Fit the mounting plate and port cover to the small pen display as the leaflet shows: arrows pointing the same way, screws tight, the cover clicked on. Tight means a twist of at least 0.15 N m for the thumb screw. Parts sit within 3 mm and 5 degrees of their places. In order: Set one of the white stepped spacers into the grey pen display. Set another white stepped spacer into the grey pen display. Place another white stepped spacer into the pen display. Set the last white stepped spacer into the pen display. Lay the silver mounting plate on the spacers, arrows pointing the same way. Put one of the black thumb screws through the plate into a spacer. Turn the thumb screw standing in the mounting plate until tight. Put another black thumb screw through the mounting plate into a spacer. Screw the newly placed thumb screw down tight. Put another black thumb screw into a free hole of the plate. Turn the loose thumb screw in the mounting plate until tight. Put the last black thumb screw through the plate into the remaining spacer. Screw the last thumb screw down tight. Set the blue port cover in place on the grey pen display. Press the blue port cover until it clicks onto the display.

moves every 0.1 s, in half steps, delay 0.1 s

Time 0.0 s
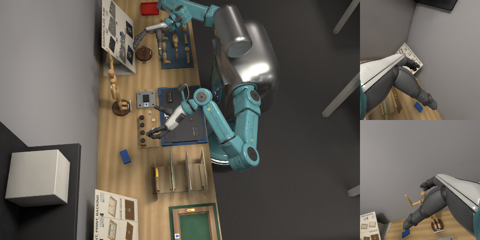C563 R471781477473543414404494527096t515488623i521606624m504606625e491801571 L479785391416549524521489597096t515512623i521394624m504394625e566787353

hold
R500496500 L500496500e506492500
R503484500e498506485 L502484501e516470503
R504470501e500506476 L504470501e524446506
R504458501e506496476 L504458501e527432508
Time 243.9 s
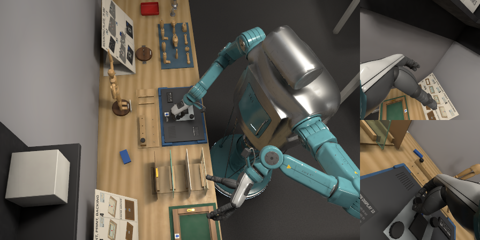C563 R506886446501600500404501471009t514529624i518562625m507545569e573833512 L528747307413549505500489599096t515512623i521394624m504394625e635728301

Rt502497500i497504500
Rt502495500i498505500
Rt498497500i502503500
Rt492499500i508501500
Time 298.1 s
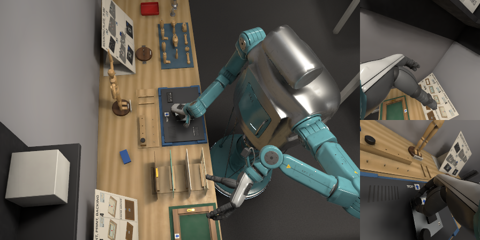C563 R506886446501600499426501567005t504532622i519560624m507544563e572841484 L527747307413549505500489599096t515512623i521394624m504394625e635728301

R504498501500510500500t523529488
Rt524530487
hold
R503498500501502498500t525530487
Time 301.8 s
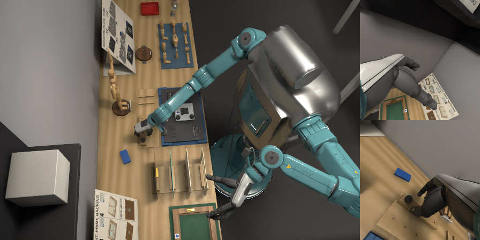C563 R461880416500600500400500491022t515521624i515572625m507544575e537824469 L528747307413549505500489599096t515512623i521394624m504394625e635728301

R493534483
R496528489
R500520494
hold
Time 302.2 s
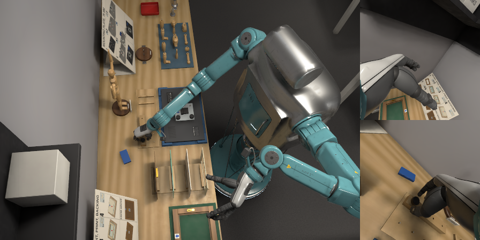C563 R460886413501600500400501491022t515521624i515572625m507544575e536823465 L528747307413549505500489599096t515512623i521394624m504394625e635728301

hold
hold
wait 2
Rt500505500i500495500
hold
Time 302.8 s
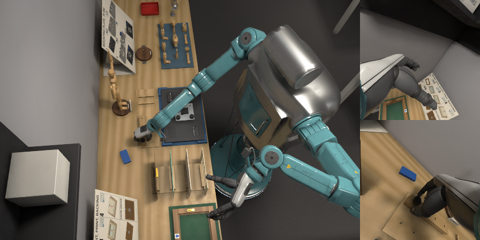C563 R460887413500600500400500491020t515522624i515571625m507544575e536823464 L528747307413549505500489599096t515512623i521394624m504394625e635728301

Rt500505500i500495500
Rt500504500i500495500
Rt500504500i500495500
Rt500504500i500495500
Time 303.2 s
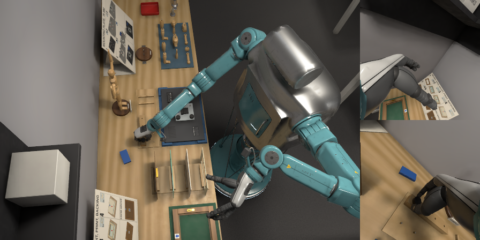C563 R460887413500600500400500491012t515528624i515566626m507544575e536823464 L528747307413549505500489599096t515512623i521394624m504394625e635728301

Rt500502500i500500499
Rt500504499i500494498m500500499
Rt500509497i501489497m500500497
Rt501513496i502486496
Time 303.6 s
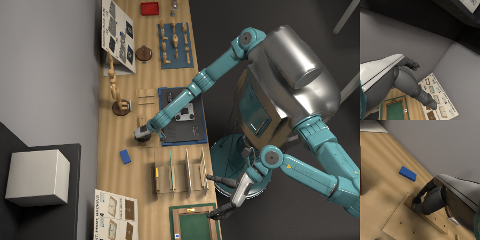C563 R460887413500600500400500491010t515529624i515564625m507544573e536823464 L528747307413549505500489599096t515512623i521394624m504394625e635728301

R500496500m500500497
R500490500m500500497
R500478500m500500497
R500462500m500500497
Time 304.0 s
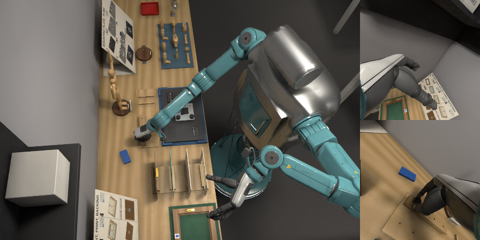C563 R460885413500600500400500491009t515529624i515564625m507544570e536823465 L528747307413549505500489599096t515512623i521394624m504394625e635728301

R509450508
R526442522500498500500m500500497
R548452542500496500500e522526572
R568474559500494500500m500500497e535530590
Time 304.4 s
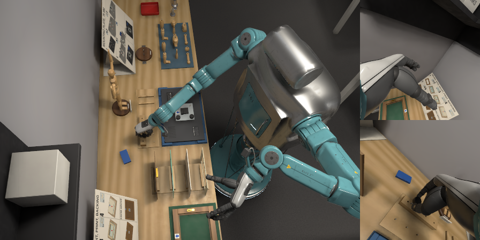C563 R465874417500600500400500490009t515529624i515564625m507544566e539827474 L528747307413549505500489599096t515512623i521394624m504394625e635728301

R581492569501492498500e546530596
R584498571501492498500m500500497
R584500571501492498500
R583502573501492498500
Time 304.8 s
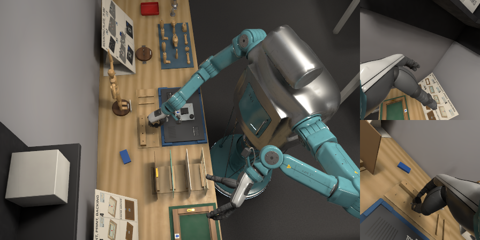C563 R482873431499600500401499485009t515529624i515564625m507544563e550832494 L528747307413549505500489599096t515512623i521394624m504394625e635728301

R583502573501492498500
R584502571498492499500
R584504571498492499500e557474596
R584506571501492498500e556464594
